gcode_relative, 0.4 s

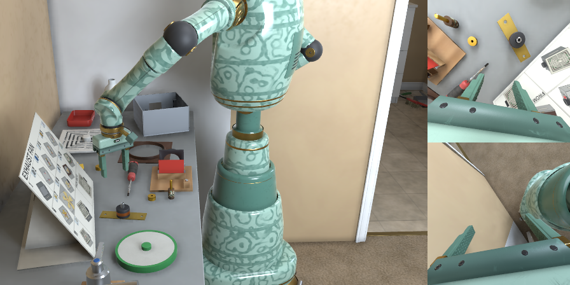R 12 -276 799, -29 -20 -94, -1 98 -21, 110. L 266 592 889, 1 -1 -100, 54 84 0, 62. Base. Camera -426 1743 1579, 28 -87 -41, -95 -32 2

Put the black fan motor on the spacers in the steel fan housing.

T2 G91 G1 X-50.2 Y60.4 Z-10.8 A0.2 B0.0 C-0.8 S61.9
